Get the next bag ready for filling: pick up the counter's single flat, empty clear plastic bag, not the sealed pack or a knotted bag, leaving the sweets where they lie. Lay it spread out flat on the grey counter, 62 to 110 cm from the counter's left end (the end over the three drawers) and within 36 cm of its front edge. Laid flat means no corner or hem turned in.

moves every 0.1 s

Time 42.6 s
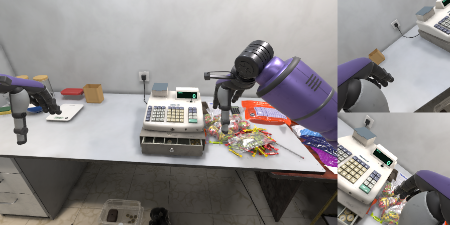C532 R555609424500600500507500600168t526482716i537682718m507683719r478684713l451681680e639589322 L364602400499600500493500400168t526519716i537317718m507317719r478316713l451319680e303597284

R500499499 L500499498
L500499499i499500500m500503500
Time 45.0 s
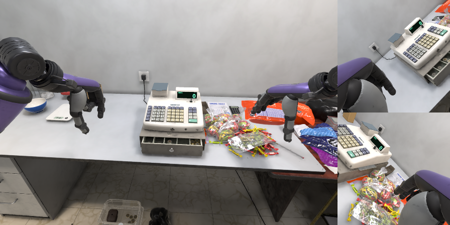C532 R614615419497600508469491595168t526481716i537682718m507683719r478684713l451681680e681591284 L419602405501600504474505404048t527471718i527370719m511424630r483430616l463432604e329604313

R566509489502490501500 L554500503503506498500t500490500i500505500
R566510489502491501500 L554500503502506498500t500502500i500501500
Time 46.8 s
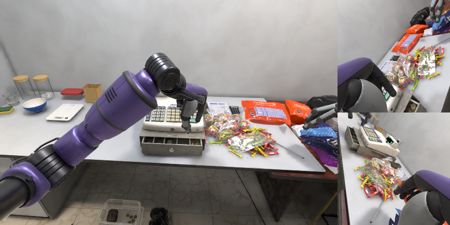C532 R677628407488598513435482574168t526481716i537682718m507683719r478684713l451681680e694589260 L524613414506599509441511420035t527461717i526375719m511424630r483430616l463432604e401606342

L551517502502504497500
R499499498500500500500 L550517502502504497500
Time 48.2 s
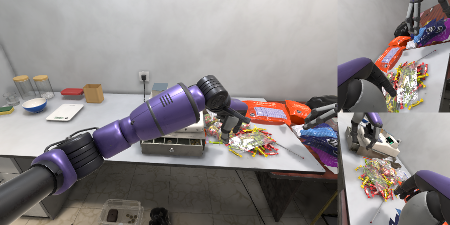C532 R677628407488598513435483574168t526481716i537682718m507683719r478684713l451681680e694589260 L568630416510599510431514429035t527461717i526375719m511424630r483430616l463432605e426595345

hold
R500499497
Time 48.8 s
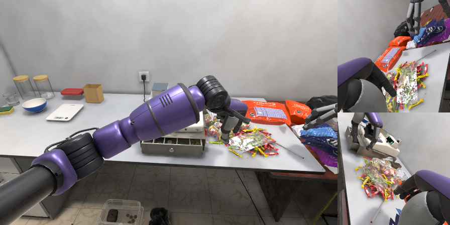C532 R677628406488598513435483574168t526481716i537682718m507683719r478684713l451681680e695589259 L568630416510599510431514429035t527461717i526375719m511424630r483430616l463432605e426595345

L513511503497497502500e516480503
R501499499 L522518506496495503500e530467504
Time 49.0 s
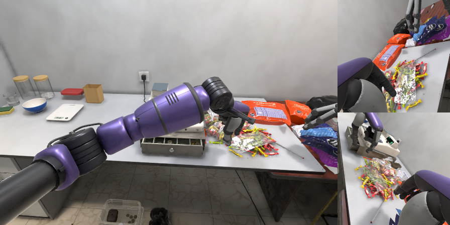C532 R677628407489598513435483574168t526481716i537682718m507683719r478684713l451681680e695589259 L571634417507600507433510427035t527461717i526375719m511424630r483430616l463432605e429591346

L527524509495493504500e542460501
L530526510495492504500e551461495
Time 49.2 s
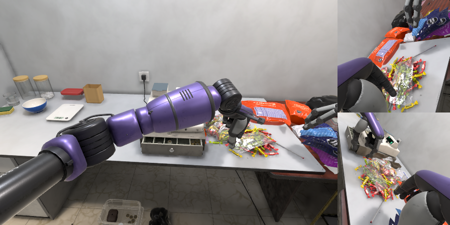C532 R677628407489598513435482574168t526481716i537682718m507683719r478684713l451681680e695589259 L576639418504600503435504424035t527461717i526375719m511424630r483430616l463432605e438582346

L528525510496492504500e557467488
L521521508499493502500e546479486
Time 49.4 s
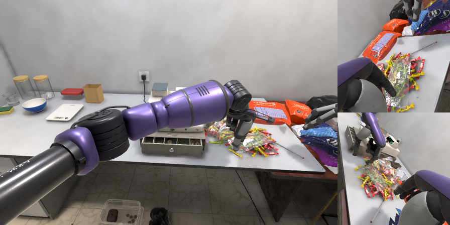C532 R677628406489598513435482574168t526481716i537682718m507683719r478684713l451681680e695589259 L583647421497600495440495420035t527461717i526375719m511424630r483430616l463432605e450573344

L514516505502495500500e530491488
L506514503503496498500e517501493
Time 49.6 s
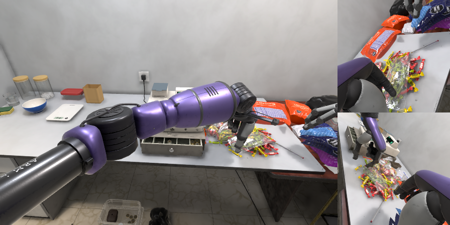C532 R677628407488598513435482574168t526481716i537682718m507683719r478684713l451681680e695589259 L585650422497600495443494418035t527461717i526375719m511424630r483430616l463432605e458569341

L503515501
L501515501503499498500
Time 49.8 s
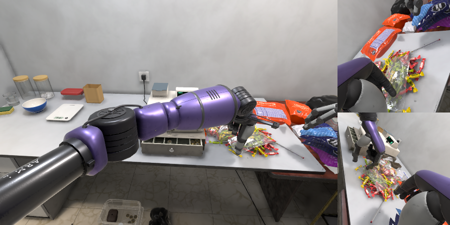C532 R677628407488598513435483574168t526481716i537682718m507683719r478684713l451681680e695589259 L586653422497600496444495418035t527461717i526375719m511424630r483430616l463432605e459570341

L499515498
L500511493
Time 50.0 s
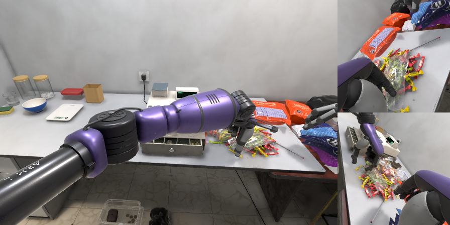C532 R677628407488598513435483574168t526481716i537682718m507683719r478684713l451681680e695589259 L586657422498600497444496417035t527461717i526375719m511424630r483430616l463432605e459572340

L502507487
R500499498 L504503482
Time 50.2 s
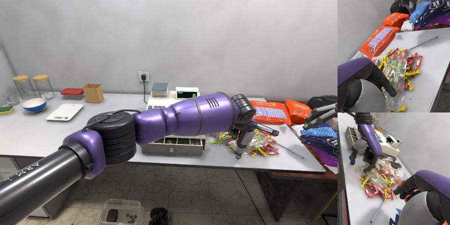C532 R677628406488598513435483574168t526481716i537682718m507683719r478684713l451681680e695589259 L587658419499600498444497417035t527461717i526375719m511424630r483430616l463432605e457573341

L504503481
L504503481
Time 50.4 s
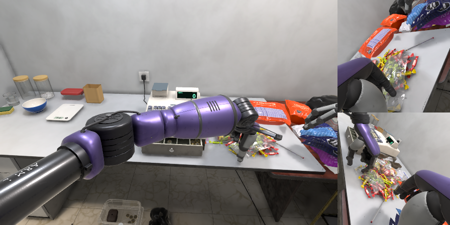C532 R677628406488598513435483574168t526481716i537682718m507683719r478684713l451681680e695589259 L588659416499600498444498417035t527461717i526375719m511424630r483430616l463432605e456574341

L504504482
L505503481
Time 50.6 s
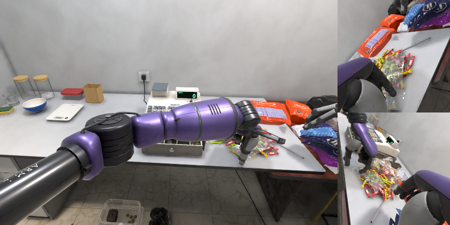C532 R677628406488598513435483574168t526481716i537682718m507683719r478684713l451681680e695589259 L589660413499600498444498417035t527461717i526375719m511424630r483430616l463432605e455575341

L505502481
L504500481e510502496
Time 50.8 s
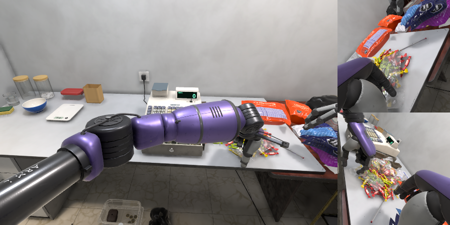C532 R677628406488598513435483574168t526481716i537682718m507683719r478684713l451681680e695589259 L590661409499600498444498417035t527461717i526375719m511424630r483430616l463432605e455576341

L503500481
L501499481500500500500e502510497
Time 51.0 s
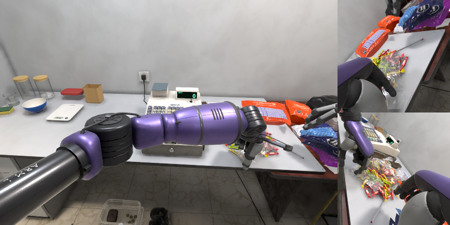C532 R677628406488598513435483574168t526481716i537682718m507683719r478684713l451681680e695589259 L591661405499600499444498417035t527461717i526375719m511424630r483430616l463432605e454575342

L500501480501500499500e497516498
L498503483506500496500
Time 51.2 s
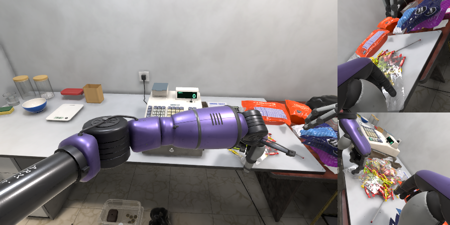C532 R677628406488598513435483574168t526481716i537682718m507683719r478684713l451681680e695589259 L591661401501600501444502417035t527461717i526375719m511424630r483430616l463432605e452578342

L497506487511501493500
L496508489514501491500
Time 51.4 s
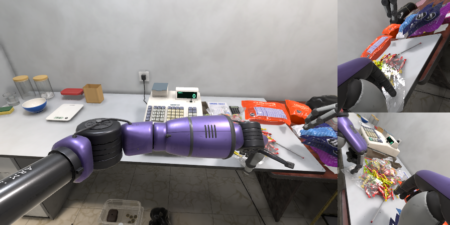C532 R677628406488598513435483574168t526481716i537682718m507683719r478684713l451681680e694589260 L591662400506599509445511417035t527461717i526375719m511424630r483430616l463432605e446581344

L496511489514501490500e475536498
L497511489514501490500e477548492
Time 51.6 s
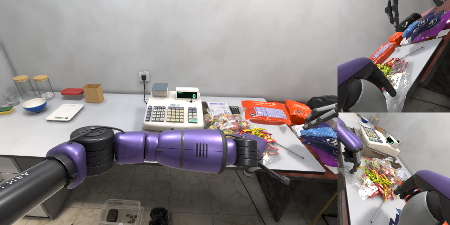C532 R677628407488598513435483574168t526481716i537682718m507683719r478684713l451681680e694589260 L591664398516596524446528420035t527461717i526375719m511424630r483430616l463432605e439587344

L498512489514500490500e481550488
L498512490514500490500
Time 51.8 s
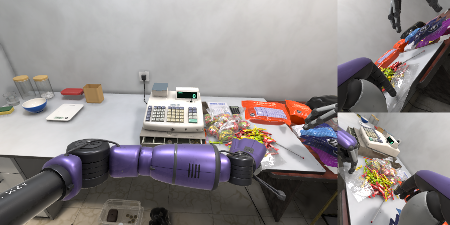C532 R677628406488598513435483574168t526481716i537682718m507683719r478684713l451681680e695589260 L591665397521593531449538423035t527461717i526375719m511424630r483430616l463432605e435598342

L499511491515500490500
L499511491515500490500
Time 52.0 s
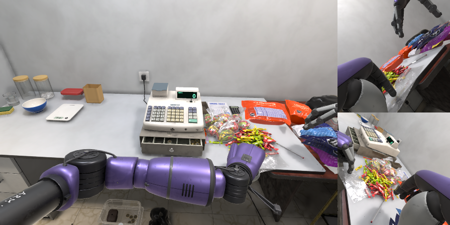C532 R677628406488598513435483574168t526481716i537682718m507683719r478684713l451681680e695589259 L591667396528586541452550428035t527461717i526375719m511424630r483430616l463432605e431606339

L500511491515500490500
L501511492516501490500
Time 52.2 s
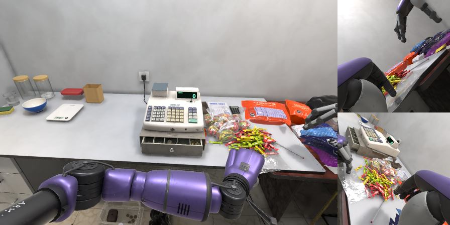C532 R677628406488598513435483574168t526481716i537682718m507683719r478684713l451681680e695589259 L591668394536577553457564436035t527461717i526375719m511424630r483430616l463432605e429614336

L501511493516500490500e495545472
L500510495515500489500e497551465
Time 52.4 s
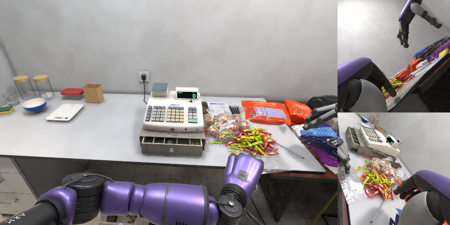C532 R677628406488598513435483574168t526481716i537682718m507683719r478684713l451681680e695589259 L592670394541568561462574444035t527461717i526375719m511424630r483430616l463432605e428623330

L500510495515500490500e500549462
L499505496511500492500e502532473
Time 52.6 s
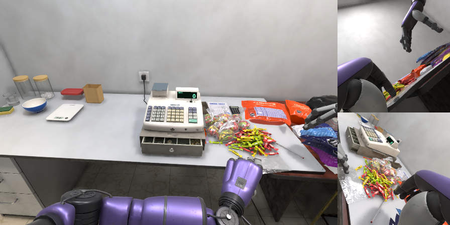C532 R677628406488598513435483574168t526481716i537682718m507683719r478684713l451681680e695589259 L592671393545559567467581452035t527461717i526375719m511424630r483430616l463432605e427633323

L499499497e503514488
L500494500
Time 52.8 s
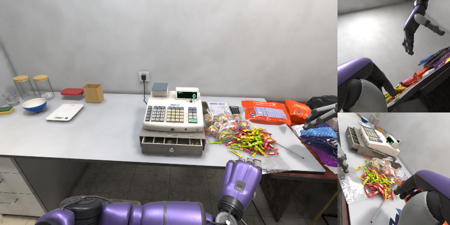C532 R677628406488598513435483574168t526481716i537682718m507683719r478684713l451681680e695589259 L592670393547556569469583454035t527461717i526375719m511424630r483430616l463432605e427636320

L500497499500500500500
hold
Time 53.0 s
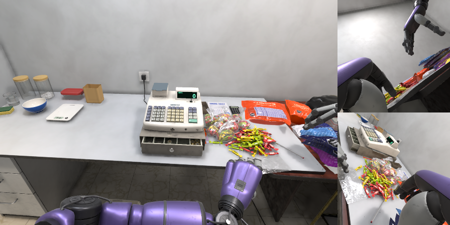C532 R677628406488598513435483574168t526481716i537682718m507683719r478684713l451681680e695589259 L592670393547556568469583454035t527461717i526375719m511424630r483430616l463432605e427636320

hold
hold
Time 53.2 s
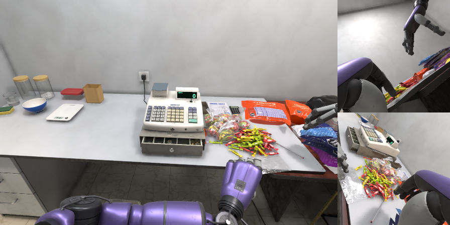C532 R677628406488598513435483574168t526481716i537682718m507683719r478684713l451681680e695589259 L592670393547556568469583454035t527461717i526375719m511424630r483430616l463432605e427636320

hold
hold
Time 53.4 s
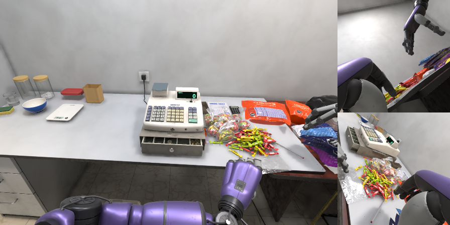C532 R677628406488598513435483574168t526481716i537682718m507683719r478684713l451681680e695589259 L592670393547556568469583454035t527461717i526375719m511424630r483430616l463432605e427636320

L500498499
hold
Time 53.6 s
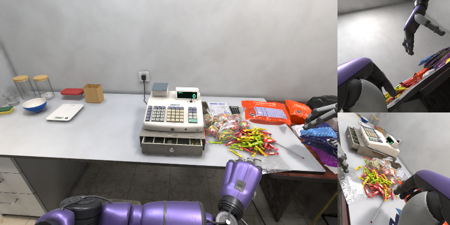C532 R677628406488598513435483574168t526481716i537682718m507683719r478684713l451681680e695589259 L592670393547556568469583454035t527461717i526375719m511424630r483430616l463432605e427636320

hold
hold
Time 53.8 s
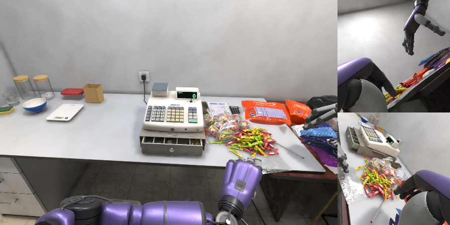C532 R677628406488598513435483574168t526481716i537682718m507683719r478684713l451681680e695589259 L592670393547556568469583454035t527461717i526375719m511424630r483430616l463432605e427636320

L500497500t500495500i500504500
L500495501
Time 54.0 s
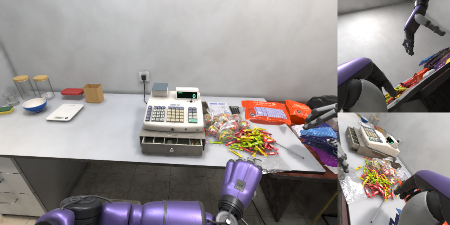C532 R677628406488598513435483574168t526481716i537682718m507683719r478684713l451681680e695589259 L592669393547556569469583454032t527458717i527377719m511424630r483430616l463432605e427636320

L501494501t500495500i500505500
L501496500t500496500i500505500
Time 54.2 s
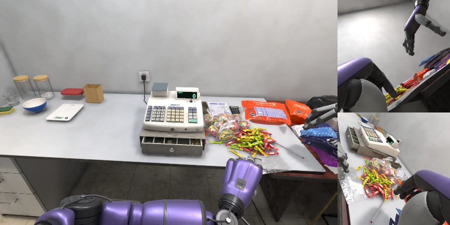C532 R677628406488598513435483574168t526481716i537682718m507683719r478684713l451681680e695589259 L593668394547556568469583454028t527456717i527379719m511424630r483430616l463432605e427636321

L500496499t500496501i500505500
L500496500i500505500
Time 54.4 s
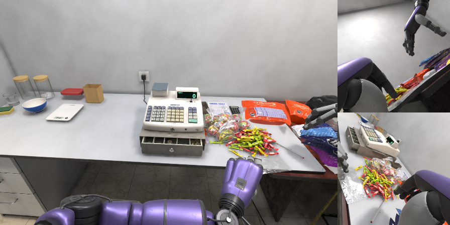C532 R677628406488598513435483574168t526481716i537682718m507683719r478684713l451681680e695589259 L593668394547556568469583454025t526454717i527381720m511424630r483430616l463432605e427636321

L500496500t500496500i499505500
L501496500t500495500i499505500
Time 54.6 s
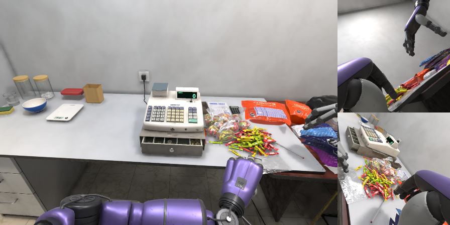C532 R677628406488598513435483574168t526481716i537682718m507683719r478684713l451681680e695589259 L593667394547556568469583454020t527451718i527385720m511424630r483430616l463432605e427635321

L500496500t500495500i500505500
L500496500t500496500i501506500m499500500
